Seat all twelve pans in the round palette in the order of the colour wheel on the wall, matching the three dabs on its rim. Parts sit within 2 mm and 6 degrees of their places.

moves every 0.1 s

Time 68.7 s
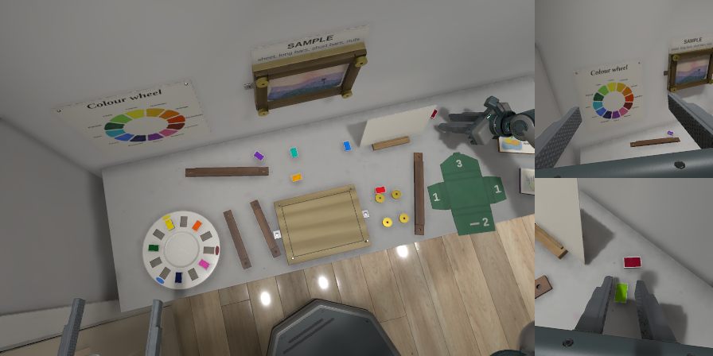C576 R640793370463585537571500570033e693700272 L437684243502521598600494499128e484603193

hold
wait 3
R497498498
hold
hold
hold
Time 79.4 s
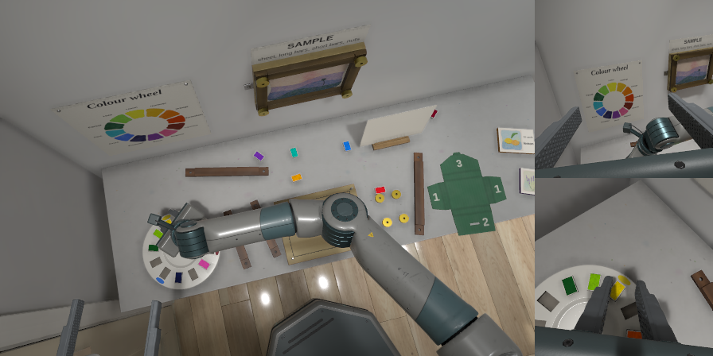C576 R433785295456585529555500583034e547726285 L437685243502521598600494499128e485603192

R556492546500502500500
R557495546
R557497546
R557498546500501500500e555496527
R557499546500501500500
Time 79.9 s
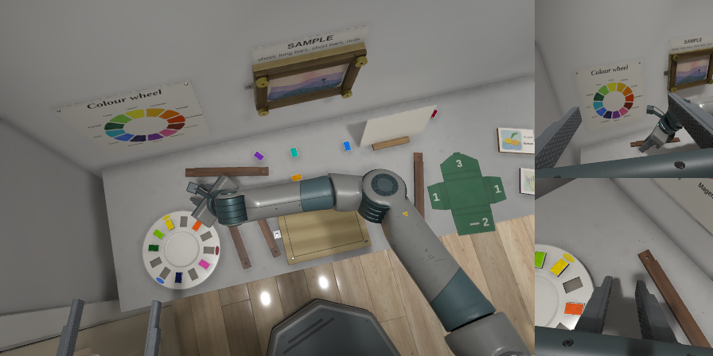C576 R454783313456585530557500582034e569726298 L437685243502521598600494499128e485603192

R557499546500502500500
R557501546
R557502546500502500500
R556503546
R556505546
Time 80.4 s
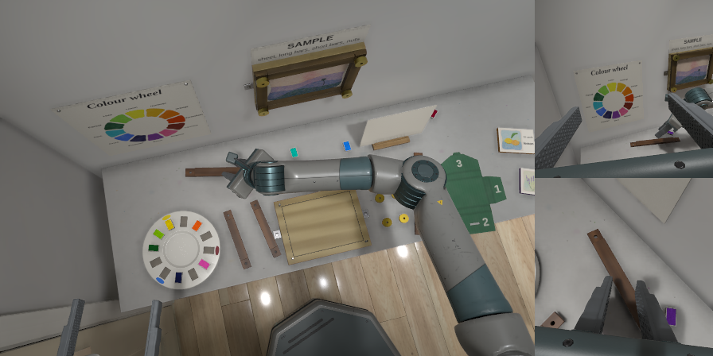C576 R477784331457585531558500581034e591724305 L437684243502521598600494499128e485603192

R551509542500501500500
R544515535500502500500
R533519526
R520520515
R510516507501501500500e506506498
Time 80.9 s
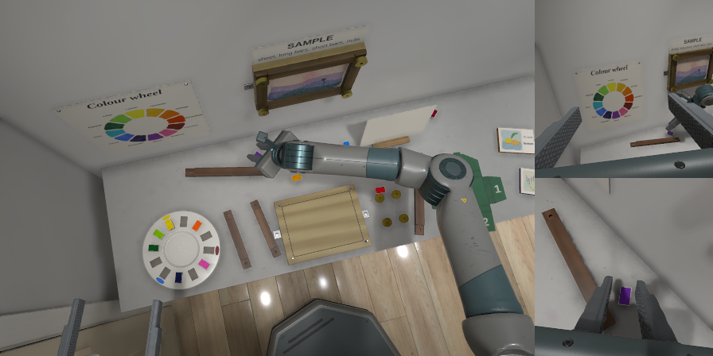C576 R493790345457585531560500580034e605726306 L437684243502521598600494499128e485603192

Re500503499
hold
hold
hold
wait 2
R499499499
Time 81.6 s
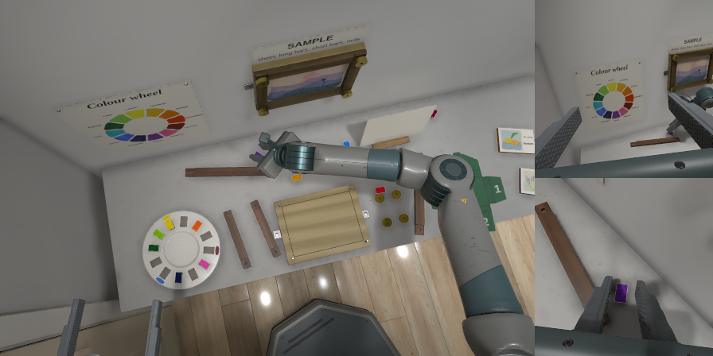C576 R494793345457585532560500580034e605727306 L437684243502521598600494499128e485603192

hold
hold
R499499498
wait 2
R500499499
hold
R501502499
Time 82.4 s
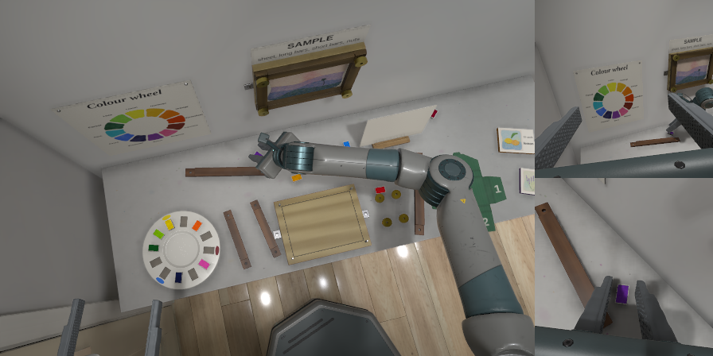C576 R493793345458585532560500580034e605727306 L437684243502521598600494499128e485603192

R501507499
R501511499
R500512499
R500511499
R500508499
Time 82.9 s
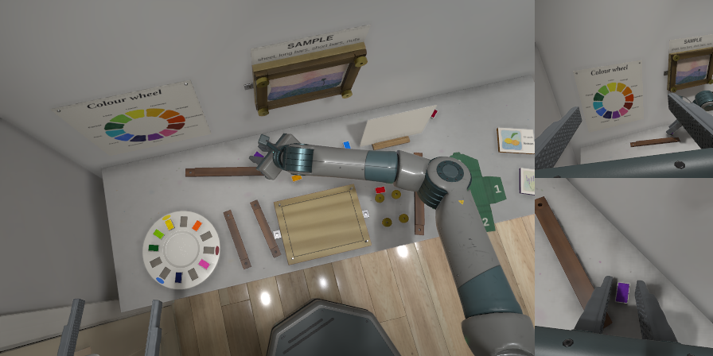C576 R493797345458585532560500580034e605729305 L437684243502521598600494499128e485603192

R500505499
hold
hold
hold
R501499499500500500480
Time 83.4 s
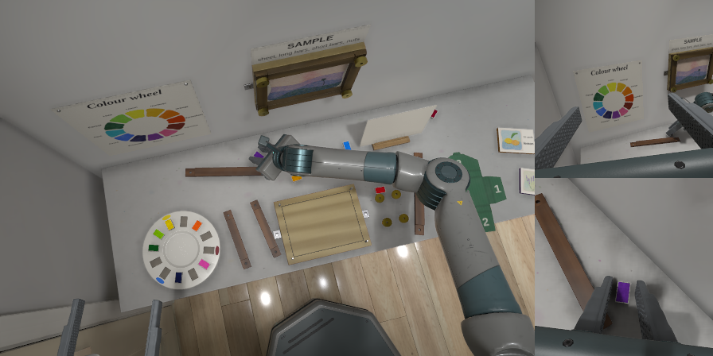C576 R493798345458585532560500580033e604730305 L437684243502521598600494499128e485603192

hold
hold
hold
R500494499
R500486498500501500495
R496474491500502501500
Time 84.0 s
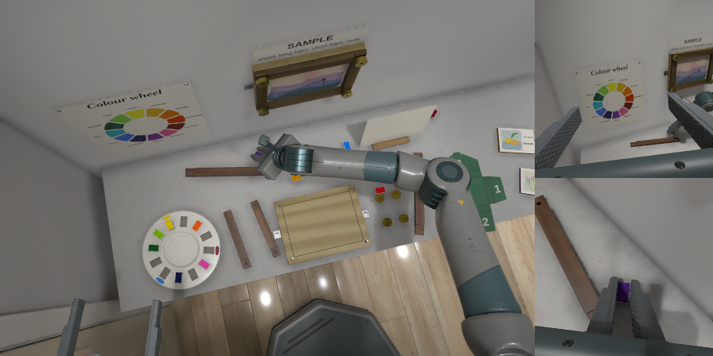C576 R493796345458585532561500580018e605729305 L437684243502521598600494499128e485603192

R490465479500504500500
R482463464500506500500
R474468450500507500500
R470478440500508500500e464497497
R467485435500508500500e457502493
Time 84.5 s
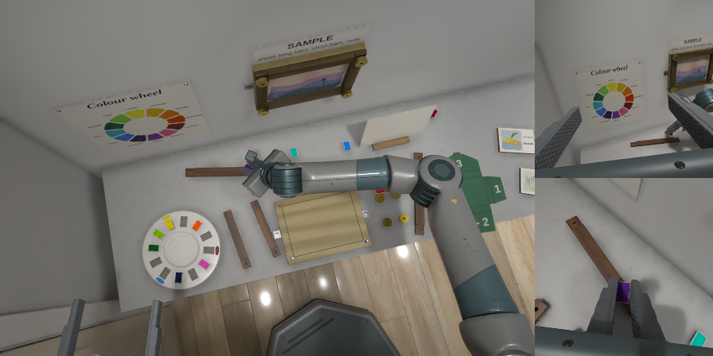C576 R485785329460584536567500574018e598726306 L437684243502521598600494499128e485603192

R466490432500508500500
R465493431500508500500
R465495431500508500500
R465496431500509500500
R466497431500509500500
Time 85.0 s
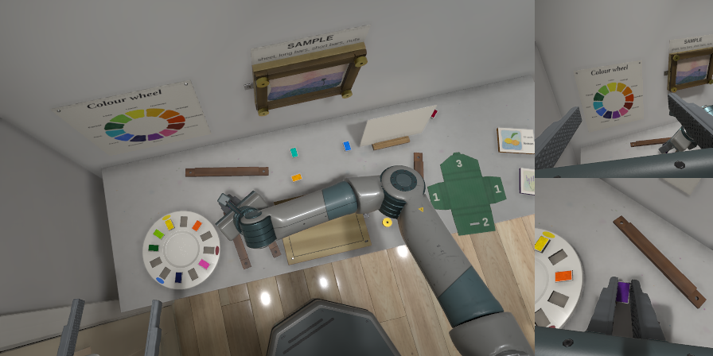C576 R471783303464584540575500566018e579730300 L437684243502521598600494499128e485603192

R466498430500508500500
R466500430500508500500
R466501431500508500500e438505464
R466502431501508500500e438494464
R466503431501508500500e437483463
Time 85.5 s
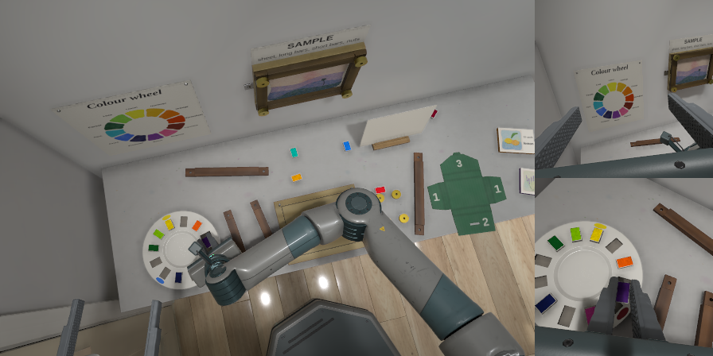C576 R457783276469584544582500557018e555733287 L437685243502521598600494499128e485603192

R469508436500508500500e441481462
R473514443500508500500e449483463
R480518458500508500500e461488468
R489520474500507501500e475497476
R495516487
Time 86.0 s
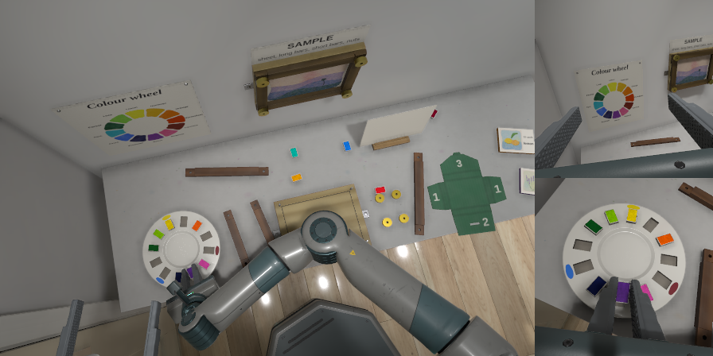C576 R448789257475584548588499548018e535727274 L436685243502521598600494499128e485603192

hold
R501504498499501500500
hold
hold
hold
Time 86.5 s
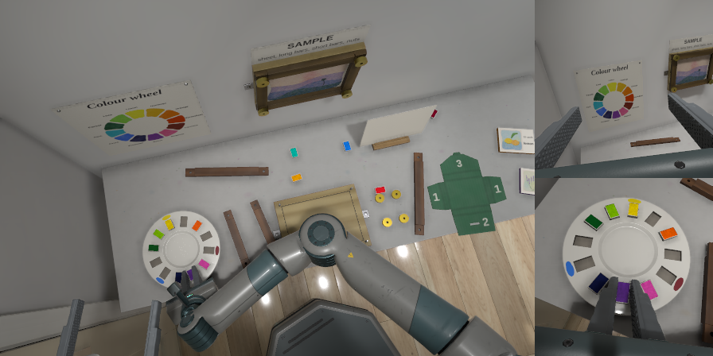C576 R447792257475585547588500547018e534728272 L437685243502521598600494499128e485603193

hold
hold
R502499501
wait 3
R502501500
R502504499
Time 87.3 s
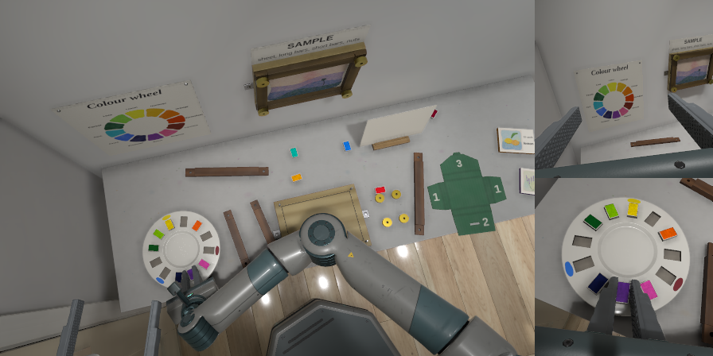C576 R448792257475585547588500547018e534728272 L437685243502521598600494499128e485603193

R502506499
R501507499
R501506500
R501505500
R502503500
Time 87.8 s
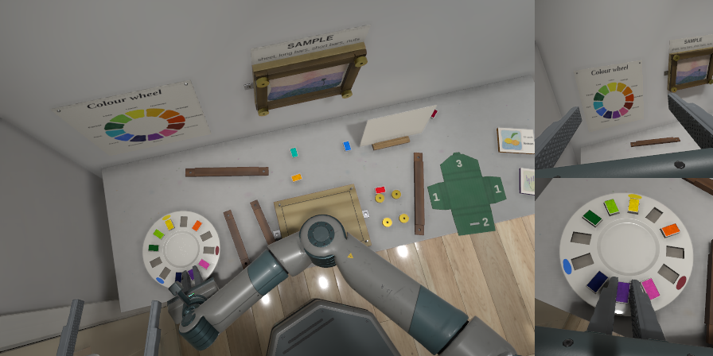C576 R448795257475585547588500547018e535729272 L437685243502521598600494499128e485603193

hold
hold
hold
R501499500500500500510
R501499500500500500508
hold
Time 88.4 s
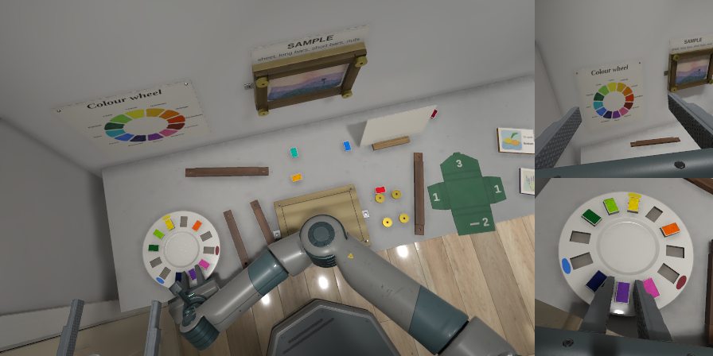C576 R448795257475585547588500547028e535729272 L437685243502521598600494499128e485603193

hold
R502494500
R503486500
R513479505500501500500
R528474512500502500500
